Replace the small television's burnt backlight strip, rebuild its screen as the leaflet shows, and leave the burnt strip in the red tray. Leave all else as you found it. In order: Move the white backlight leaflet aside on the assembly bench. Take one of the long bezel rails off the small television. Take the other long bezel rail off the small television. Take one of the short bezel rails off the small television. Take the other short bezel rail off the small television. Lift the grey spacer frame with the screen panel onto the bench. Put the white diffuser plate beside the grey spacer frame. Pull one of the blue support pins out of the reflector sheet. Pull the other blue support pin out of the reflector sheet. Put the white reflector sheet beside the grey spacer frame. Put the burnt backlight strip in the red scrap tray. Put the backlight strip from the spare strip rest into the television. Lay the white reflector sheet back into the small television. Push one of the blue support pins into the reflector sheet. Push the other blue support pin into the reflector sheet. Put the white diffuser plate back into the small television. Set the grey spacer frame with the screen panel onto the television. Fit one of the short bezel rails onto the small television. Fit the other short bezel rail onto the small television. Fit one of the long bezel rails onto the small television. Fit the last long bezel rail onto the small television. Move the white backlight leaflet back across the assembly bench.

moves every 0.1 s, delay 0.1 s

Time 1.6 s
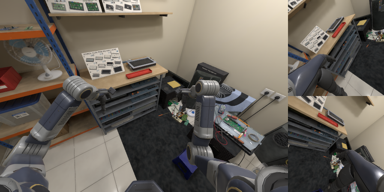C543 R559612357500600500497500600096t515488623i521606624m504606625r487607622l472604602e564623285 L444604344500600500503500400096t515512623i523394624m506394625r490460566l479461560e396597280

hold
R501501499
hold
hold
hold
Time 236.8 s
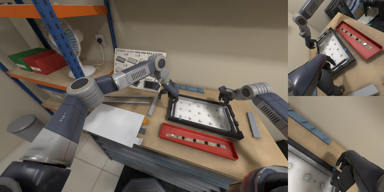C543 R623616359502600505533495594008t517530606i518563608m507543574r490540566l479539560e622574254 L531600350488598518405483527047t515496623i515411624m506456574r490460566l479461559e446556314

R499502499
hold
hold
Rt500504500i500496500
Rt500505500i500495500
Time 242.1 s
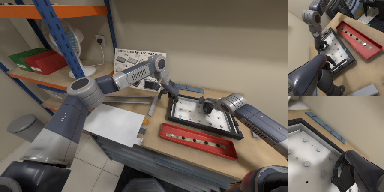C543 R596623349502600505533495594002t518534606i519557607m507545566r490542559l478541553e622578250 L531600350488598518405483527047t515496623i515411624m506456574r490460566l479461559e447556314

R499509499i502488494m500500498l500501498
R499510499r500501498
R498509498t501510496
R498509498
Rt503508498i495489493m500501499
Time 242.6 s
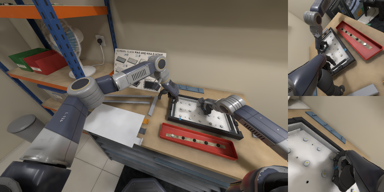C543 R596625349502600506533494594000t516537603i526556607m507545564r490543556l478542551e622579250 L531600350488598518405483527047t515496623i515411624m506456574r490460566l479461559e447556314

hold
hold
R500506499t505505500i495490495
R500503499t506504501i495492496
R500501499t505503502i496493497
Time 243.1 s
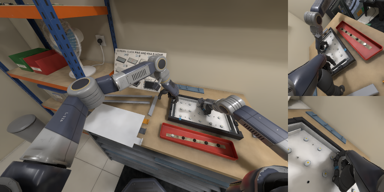C543 R596625349502600506533494594000t516537602i524556606m507546563r490543556l478542551e622580250 L532600350488598518405483527047t515496623i515411624m506456574r490460566l479461559e447556315

R500499498t503503501i500494498
R500496498t500503500i500495498
R499494499i501496498
R499494499
R499495499
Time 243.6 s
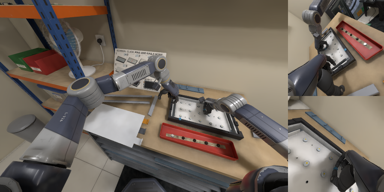C543 R596623348502600505533495594002t520534606i518557608m507546563r490543556l478542551e622578250 L531600350488598518405483527047t515496623i515411624m506456574r490460566l479461559e447556314

R499497499t500503499m500499501
Ri500497498r500500501l501500501e501495502
hold
Rm500500501r500499501
hold
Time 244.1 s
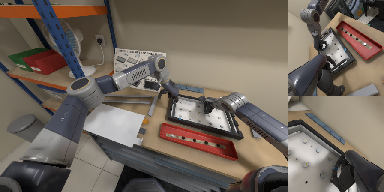C543 R596622348502600505533495594002t519534606i518557608m507545564r490543557l478542552e622577250 L531600350488598518405483527047t515496623i515411624m506456574r490460566l479461559e447556314

hold
R499501499m500500501
R499503499l500499501
R499504499
R499504499
R499504499
R499503499
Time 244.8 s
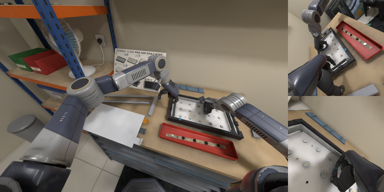C543 R596623348502600505533495594002t519534606i519557607m507545565r490542558l478541553e622577250 L531600350488598518405483527047t515496623i515411624m506456574r490460566l479461559e447556314

hold
hold
hold
hold
hold
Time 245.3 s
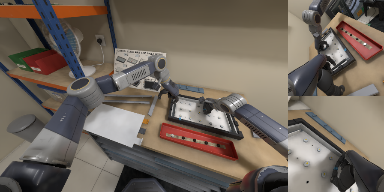C543 R596623349502600505533495594002t519534606i519557607m507545565r490542558l478541553e622578250 L531600350488598518405483527047t515496623i515411624m506456574r490460566l479461559e447556314

Rt499503499
R499502499t499506497i501495498m500500501r500500501
R499503499t500510495i502491496
R499504499t501513494i502489494m500500499r500500499l500501499
R499506499t501512495m500500498r500501498
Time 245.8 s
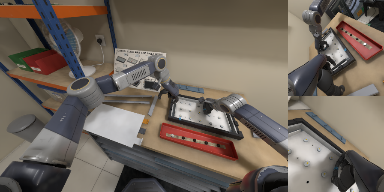C543 R596624349502600505533495594001t518535605i519557607m507545566r490542558l478541553e622578250 L531600350488598518405483527047t515496623i515411624m506456574r490460566l479461559e447556314

R499507499i502489494
R500508499l500500499
R500509499i502489495m500500499
R500509498
R500509498
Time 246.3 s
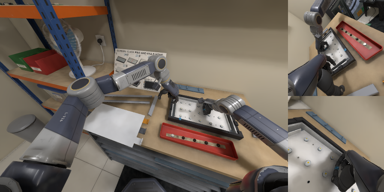C543 R596625349502600506533494594000t518536604i519557606m507545563r490543556l478542551e622579250 L531600350488598518405483527047t515496623i515411624m506456574r490460566l479461559e447556315

hold
hold
R500507499t502509498i502490496r500500499
R500505499t501507499i501492497
R500502499t501505500i501493498
R500499499t501504499i501494498
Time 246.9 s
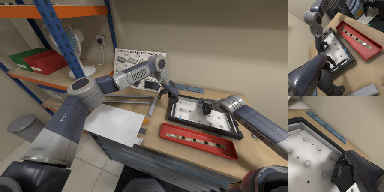C543 R596625349501600505533494594000t518535605i519557607m507545563r490543556l478541551e622579250 L532600350488598518405483527047t515496623i515411624m506456574r490460566l479461559e447556314

R500496499t501504499i501495498
R499494499
R499493499t500504499
R499493499t500504498i500496497
R499495498l501500500
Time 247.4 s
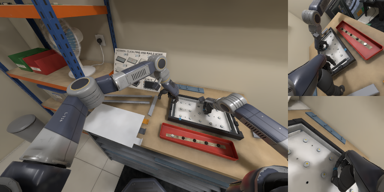C543 R596623348502600505533495594002t518534607i519557608m507545563r490543556l478541551e622578250 L531600350488598518405483527047t515496623i515411624m506456574r490460566l479461559e446556314

Ri501497498m500500501r500500501e501495501
Ri501496498l501500501
hold
Rm500500501r500500501
hold
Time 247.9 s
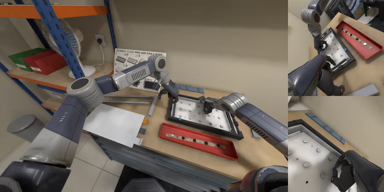C543 R596622348502600505533495594001t518534607i519557608m507545564r490543557l478541552e622577250 L531600350488598518405483527047t515496623i515411624m506456574r490460566l479461559e446556314

hold
R499499499
R499498499
R499497499
R498496499
Rt500502500i500499500m500500501l500500501
Rt500501500
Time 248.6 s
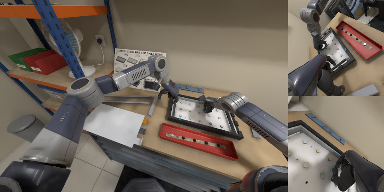C543 R596621348502600505533495594000t518538605i519553606m507545565r490543557l478541552e622576250 L531600350488598518405483527047t515496623i515411624m506456574r490460566l479461559e446556314

hold
Rt500501500i500498500
R499500499
Rt500502500
hold
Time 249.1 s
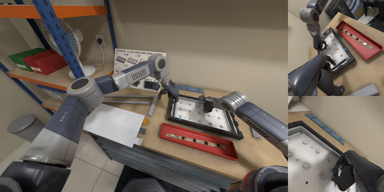C543 R596621349502600505533495594000t518539605i519552607m507545565r490543558l478541553e622576250 L531600350488598518405483527047t515496623i515411624m506456574r490460566l479461559e447556314

hold
Rt500502499i500498499
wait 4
Rt500501500i500499500
Rt500499500i500501500
Rt500498500i500502500
Rt500496500i499505500m500500501r500500501l500500501
Rt500497500i499505500m500498503r500500503l501498503
Rt500498501i499504501m500499504r500498506l500499503
